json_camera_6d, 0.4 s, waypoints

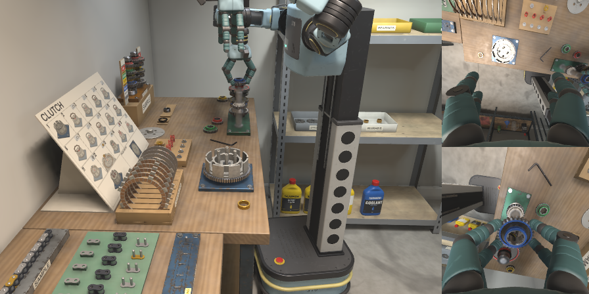R 67 -249 1406, 1 90 43, -97 11 -22, 41, tips 20 -28 129, 19 29 131, -19 31 131, -19 -30 130. L 26 -285 1033, 1 91 42, -11 -42 90, 112, tips 19 66 131, 19 -66 131, -19 -66 131, -19 66 131. Base. Camera 561, 0 -91 -42
{"right": {"position": [0.067, -0.249, 1.406], "rotation": [0.251, 0.412, -0.876, -0.968, 0.112, -0.224], "gripper": 0.041, "thumb": [0.020, -0.028, 0.129], "index": [0.019, 0.029, 0.131], "middle": [-0.019, 0.031, 0.131], "ring": [-0.019, -0.030, 0.130]}, "left": {"position": [0.026, -0.285, 1.033], "rotation": [-0.994, 0.052, -0.098, -0.111, -0.416, 0.903], "gripper": 0.112, "thumb": [0.019, 0.066, 0.131], "index": [0.019, -0.066, 0.131], "middle": [-0.019, -0.066, 0.131], "ring": [-0.019, 0.066, 0.131]}, "base": [0.000, 0.000, 0.000]}

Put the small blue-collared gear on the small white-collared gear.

{"right": {"position": [0.069, -0.227, 1.409], "rotation": [0.251, 0.404, -0.880, -0.968, 0.110, -0.225], "gripper": 0.026, "thumb": [0.018, 0.010, 0.111], "index": [0.020, -0.027, 0.090], "middle": [-0.018, -0.026, 0.089], "ring": [-0.018, 0.026, 0.090]}, "left": {"position": [0.026, -0.285, 1.034], "rotation": [-0.994, 0.053, -0.098, -0.111, -0.416, 0.903], "gripper": 0.112, "thumb": [0.019, 0.066, 0.131], "index": [0.019, -0.066, 0.131], "middle": [-0.019, -0.066, 0.131], "ring": [-0.019, 0.066, 0.131]}, "base": [0.000, 0.000, 0.000]}
